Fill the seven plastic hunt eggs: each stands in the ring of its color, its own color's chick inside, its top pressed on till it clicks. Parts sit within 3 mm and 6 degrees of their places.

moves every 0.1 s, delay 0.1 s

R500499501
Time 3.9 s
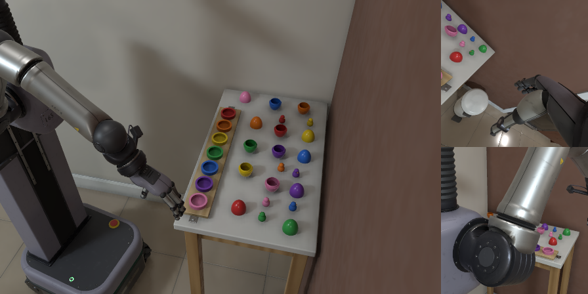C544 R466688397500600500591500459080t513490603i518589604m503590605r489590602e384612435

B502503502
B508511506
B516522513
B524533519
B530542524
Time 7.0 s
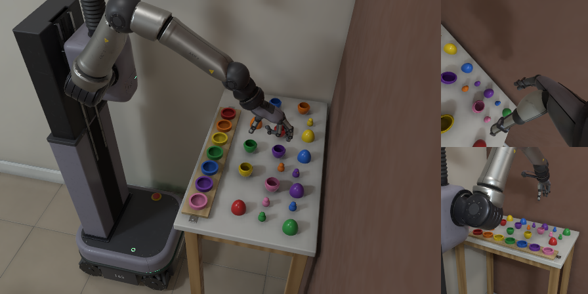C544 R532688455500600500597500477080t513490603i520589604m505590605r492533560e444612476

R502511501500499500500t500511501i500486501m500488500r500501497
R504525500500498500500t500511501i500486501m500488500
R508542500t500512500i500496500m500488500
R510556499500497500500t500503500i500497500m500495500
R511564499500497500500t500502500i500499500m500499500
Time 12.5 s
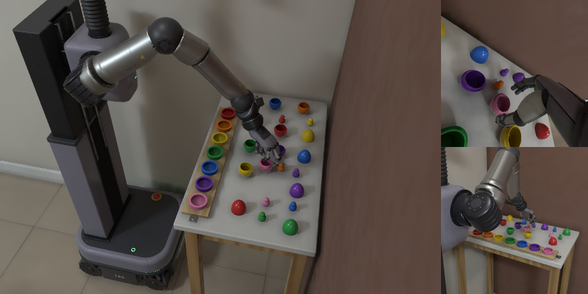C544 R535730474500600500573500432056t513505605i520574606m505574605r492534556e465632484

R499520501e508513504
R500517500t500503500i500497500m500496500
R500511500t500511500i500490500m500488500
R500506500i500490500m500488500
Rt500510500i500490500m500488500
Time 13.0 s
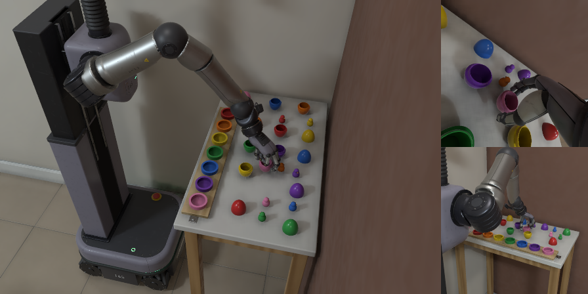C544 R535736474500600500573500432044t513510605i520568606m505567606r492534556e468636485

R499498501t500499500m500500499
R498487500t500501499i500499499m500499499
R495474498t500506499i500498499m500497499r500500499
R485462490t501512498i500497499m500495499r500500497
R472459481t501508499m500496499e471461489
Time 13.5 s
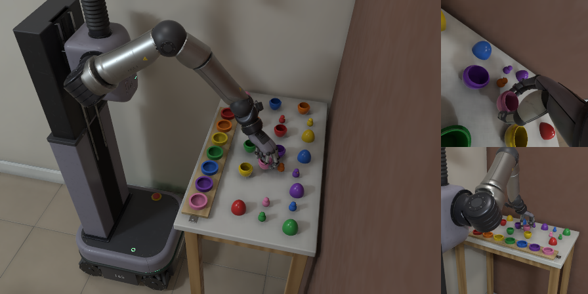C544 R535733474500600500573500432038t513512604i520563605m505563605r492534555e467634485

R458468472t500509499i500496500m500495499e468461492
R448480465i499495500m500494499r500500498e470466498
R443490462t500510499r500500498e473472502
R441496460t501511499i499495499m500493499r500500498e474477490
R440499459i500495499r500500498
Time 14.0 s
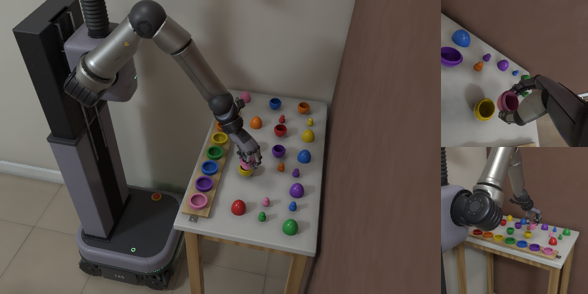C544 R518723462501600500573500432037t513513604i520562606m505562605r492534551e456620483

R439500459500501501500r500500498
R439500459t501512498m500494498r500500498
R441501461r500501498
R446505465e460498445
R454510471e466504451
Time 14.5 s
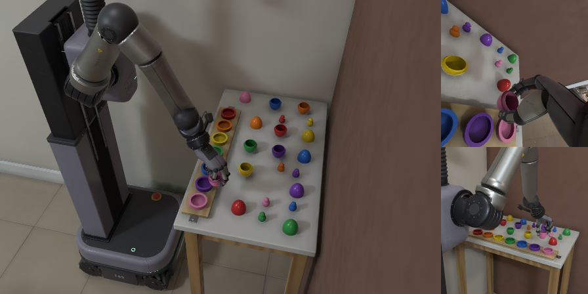C544 R494723445500600500573500431036t513513604i520562605m505562605r492535548e442614466

R467516479e478511459
R479518487i499495499r499501499e487515464
R489515494
Rt500507499i499497499m500495498
hold
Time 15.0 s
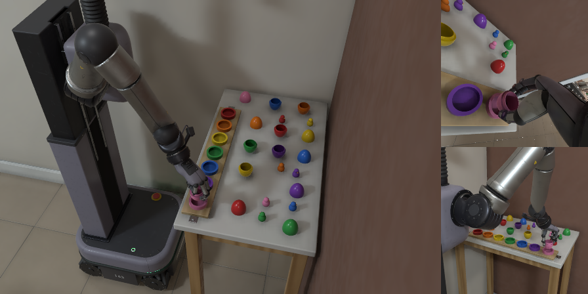C544 R483728438500600500573500431036t513513604i520562605m505562605r491536547e432617449

hold
Rt501508499i500497500m500496499
hold
hold
hold
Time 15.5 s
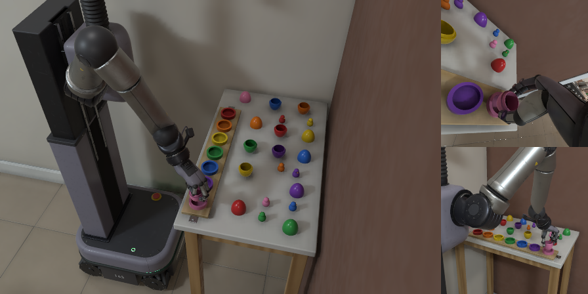C544 R483729438500600500573500431037t513513604i520562605m506562605r491536547e432618448

R500505500
R501511499499500501500
R501514499
R501512500t500506499i500498499m500497499e504513488
R501508501t500502500i500499500m500499500e501510489
R500504501t500499500i500501500m500501500e499506492
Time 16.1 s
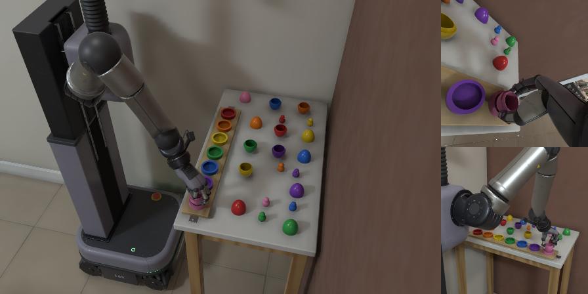C544 R483732437499600500573500431037t513513604i520562605m506562605r491536547e435621445

Rt500498500i500502500m500502500e500503496
Rt500497500i500503500m500503500
Rt500496500i500504500m500504500
Rt500497500i500504500m500504500
Rt499500500i500504500m500503500r500499504
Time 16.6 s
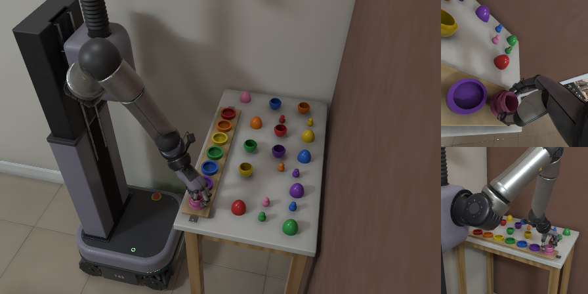C544 R483734437499600499573500431044t513509604i520565605m506565605r491536547e434623443

Rt500501500m500502500
R500497501t500499500i500504500m500504500r500499504
R501487502t500498500r500499504
R505476504500499500500r501499504
R520477515500495500500e505482528
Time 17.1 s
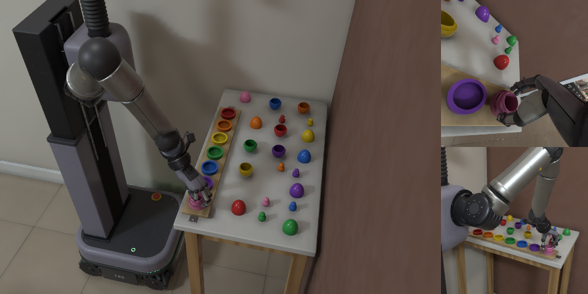C544 R483733437499600499573500431051t513508604i520571605m506571605r491535552e434622444

R537484528500490500500r500500502e521490532
R551493540500486500500r500500501e534499533
R557498547500485500500e538504534
R557499550500484499500e538506536
R554499552501484499500e535508537
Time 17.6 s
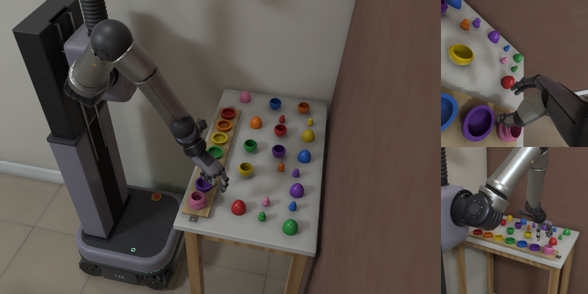C544 R497727447499600499581500441052t513507604i520572605m506572605r492534555e441618456

R549499550501484499500e530508535
R542501546501484499500e524509529
R532504537501484499500e519511514
R522508526500484499500
R512507515
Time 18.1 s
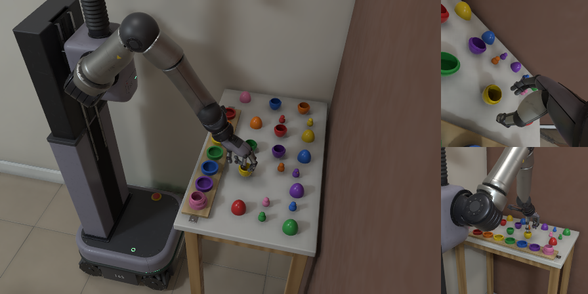C544 R516728465500600500591500459052t513507604i520572605m506572605r492534555e453621469

R505505507
hold
R500500502500499500500
hold
hold
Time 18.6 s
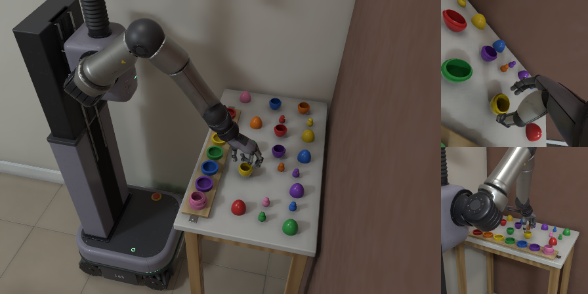C544 R519730469500600500595500468052t513507604i520572605m506572605r492534555e455624467

R500509500
R500518500
R500521501
R500518500t500505500i500496500m500496500
R500511501t500513500i500488500m500488500
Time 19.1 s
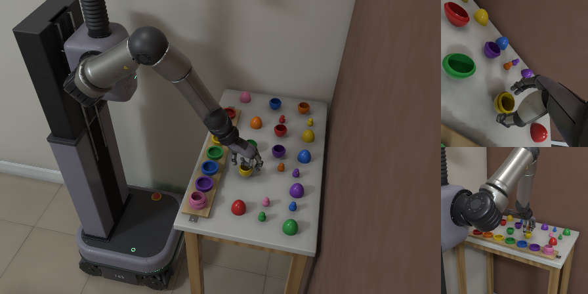C544 R519735469500600500595500469052t513507604i520572605m506572605r492534555e457627465

R500506501i500488500
Rt500508500
R499499501t500503499i499501499m500500499
R498490502t501508499i499500500m499499499r500500498
R497479506t501511498i499498499m499498498
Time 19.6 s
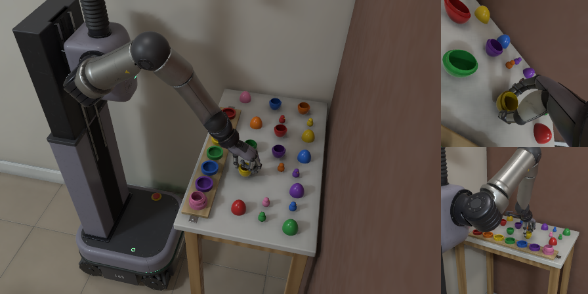C544 R519736469500600500595500469039t513513604i520564605m506565605r492534555e459630463

R493474521500498500500m500496499r500500497e488477521
R486477537500496500500t500511499i499493499m500493499e489478526
R479486549500494500500r500500498e492483525
R474493554500494500500r500500498e494488522
R470497555500494500500t500511498r500500498e496491520
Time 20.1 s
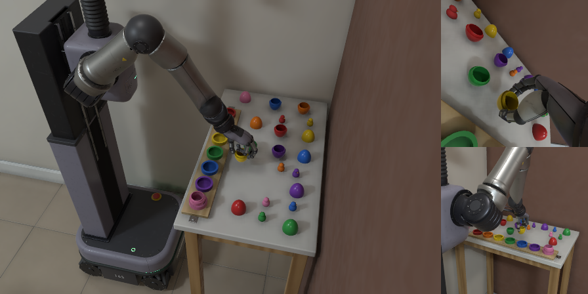C544 R515729480500600500596500473037t513515605i520564605m505564605r492534552e455623470

R468499554500494500500e497493519
R467499549500493500500r500500498e498494517
R469500543500493500500e498495515
R473499533500493500500
R479500525501494501500r500501498
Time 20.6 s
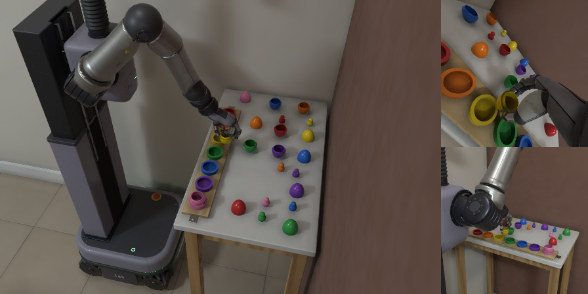C544 R503729499501600500598499481036t512515604i520564605m505564605r492534549e454620477

R486500515
R493500508
R497500503500499500500
Rr500501500
hold
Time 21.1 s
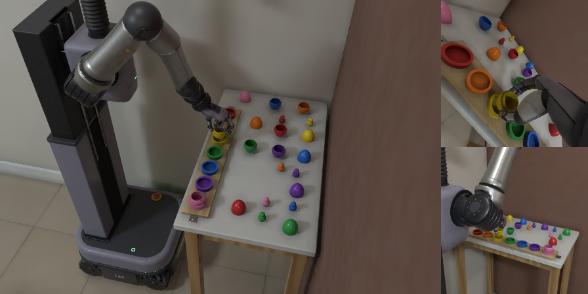C544 R498729504500600500599500485036t512515604i520564605m505564605r492535547e453619479

hold
R500499501
hold
R500502501
R500508501
R500512501
R500513501
R500510500499500500500t500506499i500497499m500497499
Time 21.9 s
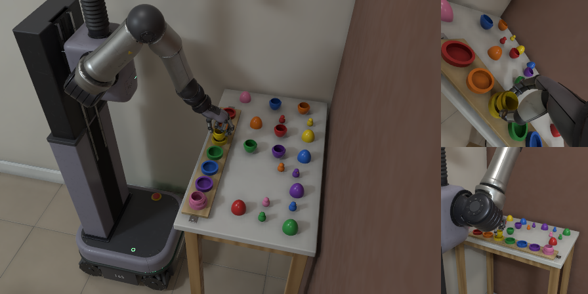C544 R499731504500600500599500486036t512515604i520564605m505564605r492536547e455621478

R499506500t500499500i500499500m500499500
R499503500t500499500i500502500m500502500
Rt500498500i500503500m500503500
Rt500497500i500504500m500504500
Ri500503500m500503500
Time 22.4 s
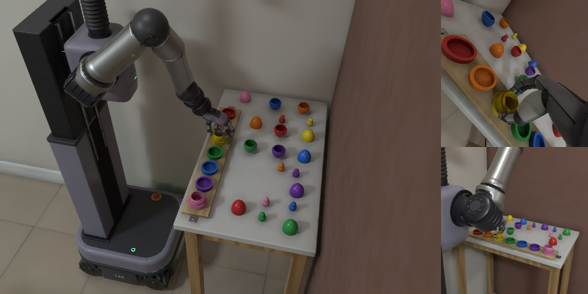C544 R498733504500600499599500486041t512512604i520566605m505567605r492536547e457623478

Rr500499502
Rr500499504
Ri500501500r500499504
R500493501t500497500i500504500m500503500r500499505
R500481501r500499504
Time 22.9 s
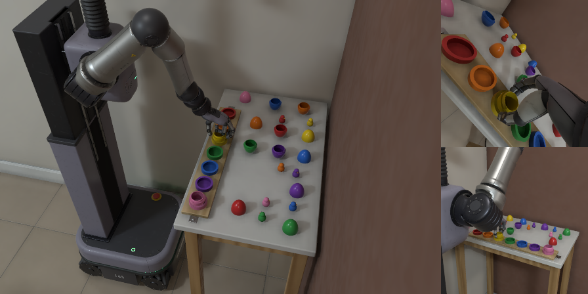C544 R498733504500600499599500486046t512510604i520569605m505569605r492535551e457623478

R510476503m500503500r500499503e483482510
R529480507r500500502e492489519
R549489511e504501528
R562496513e512510535
R566499514e517517532
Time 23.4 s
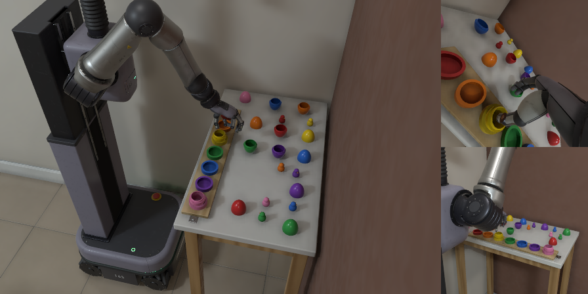C544 R508727506500600499599500485052t512507604i520572605m505572605r492534555e454619483

R567498515501499499500e522524517
R566498515e526530502
R566498515e529536493
R564499513e529540490
R558500512
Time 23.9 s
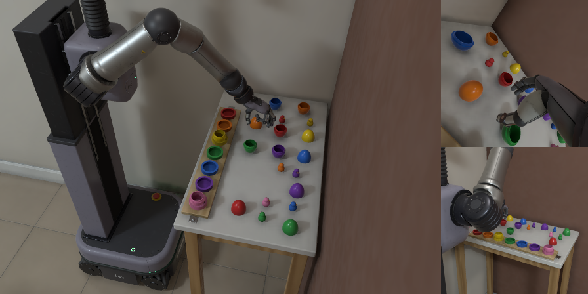C544 R534727511500600500599500486052t512507604i520572605m505572605r492534555e463628489

R547503509
R534508506
R521509504
R511507502500500500500
hold
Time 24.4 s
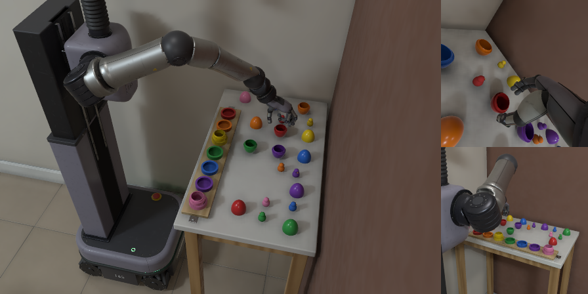C544 R550729514500600500599500486052t512507604i520572605m505572605r492534555e471643487

hold
hold
hold
R499509500
R499518500
R499521500
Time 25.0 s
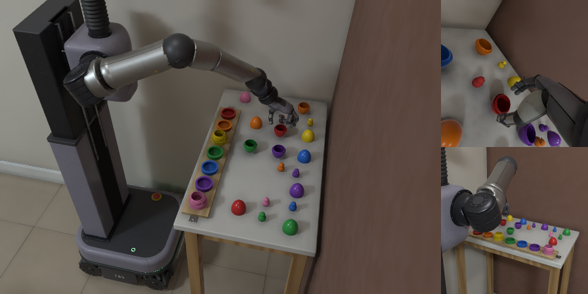C544 R551731514500600500599500486052t512507604i520572605m505572605r492534555e472645487

R500518500t500504500i500495500m500496500
R500511501t500512500i500488500m500488500
Rt500512500i500488500m500488500
R499502500t500511500i500490500m500489500
R499499500t501502499i500501500m500501499
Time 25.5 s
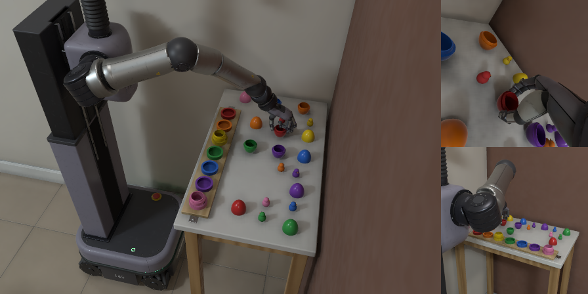C544 R551736514500600500599500486038t512513605i520563605m505564606r492534555e473648489

R498488501t501507499i499500500m500500499r500500498
R495475502t501511498i499499499m500498498
R485463508500496500500t501510499i499496499r500500497e487469492
R471460515500491500500t500511499i500493499m500493499e481459492
R456467523500486500500t500511498r500500498e476455499
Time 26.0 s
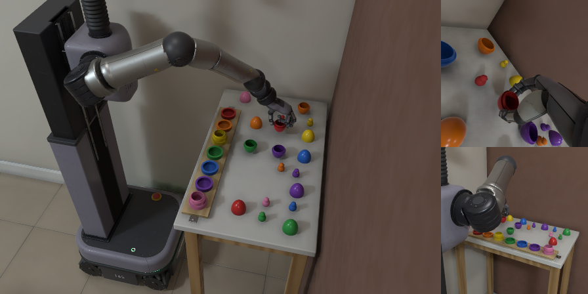C544 R549729515500600500599500488037t513515604i520565605m505565605r492534553e472644488

R446478528500484500500m500493499r500500498e474456509
R440490531500484500500i499494499r500500498e473461515
R437497531500484501500e478470507
R436500531500484501500r500500498e482477500
R437501531500484501500e486483495
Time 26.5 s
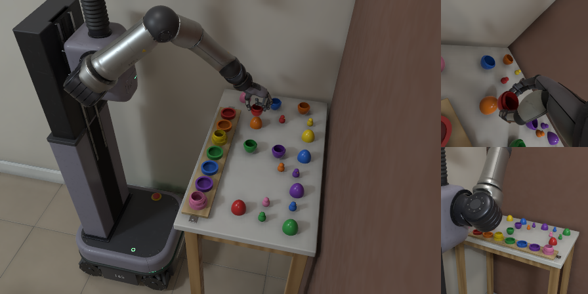C544 R528723526501600500600499509036t512515604i520563605m505564605r492534550e462628491

R443505528500484500500
R451509525500484500500r500501498
R464515519500484501500
R477518512500485501500
R488515506500489501500
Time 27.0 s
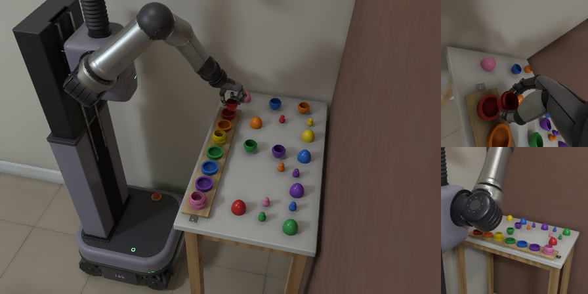C544 R508726536500600500595500530036t512515604i520563605m505564605r492535547e459624488

Rr500501499
R498503501
hold
hold
hold
hold
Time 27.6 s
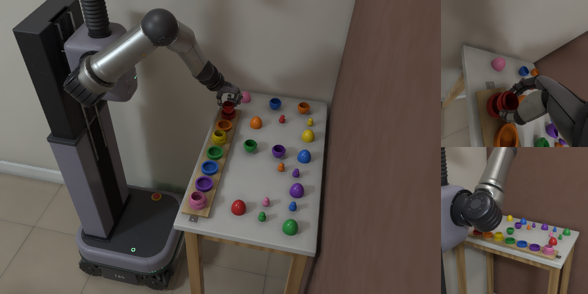C544 R506729537500600500593500537036t512515604i520563605m505564605r492536546e462627486

hold
hold
R500500500
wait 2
R500505501
R499511502
R499513502
R500512501t500508499i500496500m500495499
R500508500t500503500i500499500m500498500
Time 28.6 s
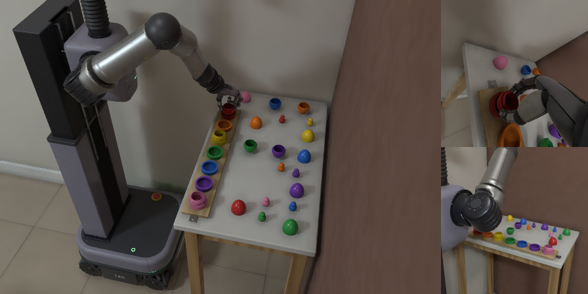C544 R506732537500600500593500537036t512515604i520563605m505564605r492536546e464629485

Rt500499500i500501500m500501500
Rt500498500i500502500m500502500
Rt500497500i500503500m500503500
Rt500497500i500504500m500504500
Rt500497500
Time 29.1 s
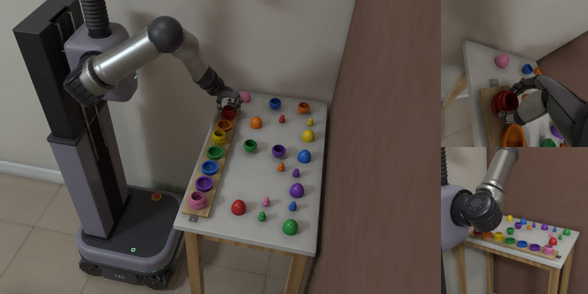C544 R506733537500600500593500537042t512512604i520566605m505567606r492536546e465631485

Rr500499504
Rr500498505
R500498501t500497500i500504500m500503500r500498506
R501486501r500499505
R505475502r500500504e484478510
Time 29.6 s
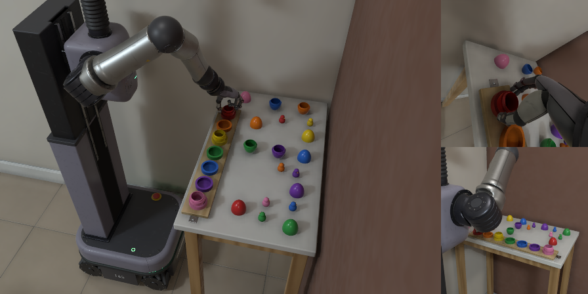C544 R506733537500600500593500537050t512508605i520570605m505571606r492534552e465631485

R522473507500504500500e484480525
R541478514500509499500e494494530
R558487520500513499500e510516523
R566493523500515499500e524536510
R569498523501516500500e529548508
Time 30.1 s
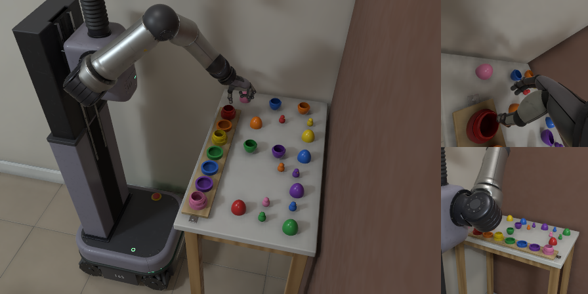C544 R519725541501600500596500528053t512507605i520572605m505572606r492534555e462628492

R569500521501516501500e528554513
R563503520500516500500e525559517
R555505518500516500500e520561520
R540511513500517500500e514557519
R527515507500516500500e507547517
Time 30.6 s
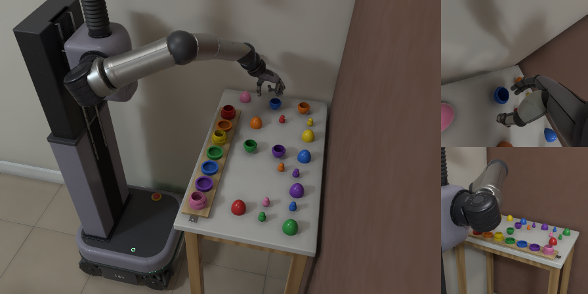C544 R545726550500600500600500507053t512507605i520572605m505572606r492534555e472648497

R514514503500512499500e504531513
R506509501500507499500
hold
hold
hold
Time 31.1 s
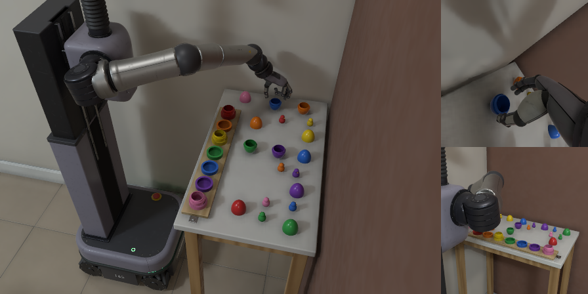C544 R550730551500600500600500495053t512507605i520572605m505572606r492534555e475661502

hold
R499509500e501508499
R499518500e503517500
R499521500e502519498
R500517500t500504500i500496500m500496500e501514501
R500511500t500512500i500488500m500488500e500509500
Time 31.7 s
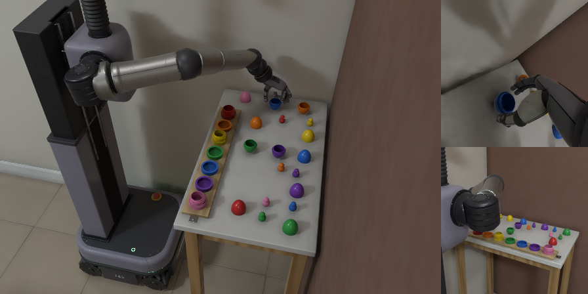C544 R550735551500600500600500494053t512507605i520572605m505572606r492534555e475664502

R499506500i500488500m500488500
R499503500t500511500i500489500m500489500
R499499500t501502500i499501500m500500499
R498488499t501507498i499500499m500499498r500500498
R497474496t501511498i499499499m500498498
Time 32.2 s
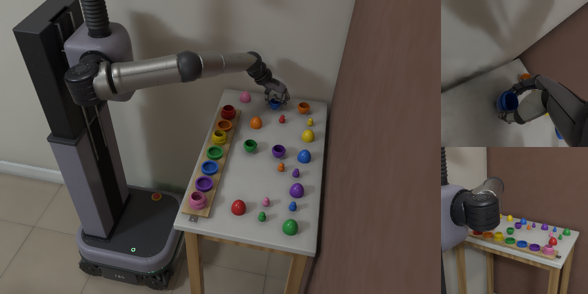C544 R550737551500600500600500494038t512513605i520564606m505564606r492534555e475667502

R489462485i499497499r500500497
R479459472500499500500t500511498i499493499m500493498
R468468458r500500498e493448448
R461480449500498500500r500500498e488452442
R457490443m500493499r500500498e484459441
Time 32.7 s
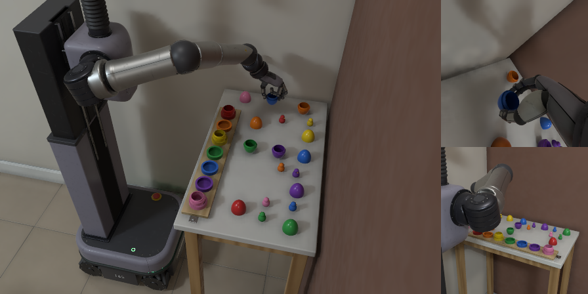C544 R544724542501600500600499495036t512515604i520564605m506564605r492534551e474653492

R455496441500498501500e480464443
R455498441r500500498e477471444
R454499441e474476445
R454500441500499501500e471480445
R455500441500498501500r500501499e468484445
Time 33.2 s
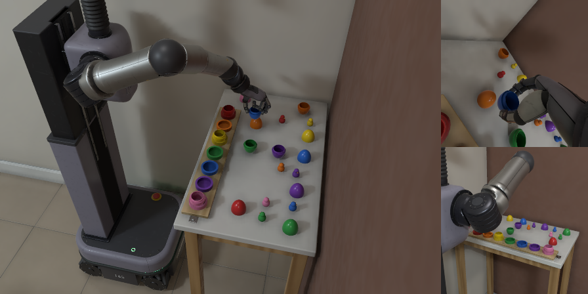C544 R527723519501600500600499497036t512515604i520563605m506563605r492534549e467639470

R455500441e464488445
R455500442500498501500
R455500442r500501499
R455500442
R456500442499498501500
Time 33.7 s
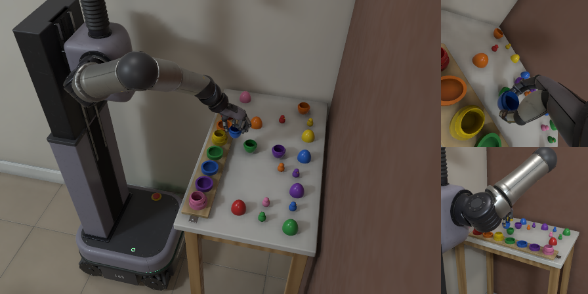C544 R510723496501600500600499500036t512515604i520563605m506563605r492535548e452634448

R456501443
R460505449500498500500
R465509457500498500500
R475515470
R484518481
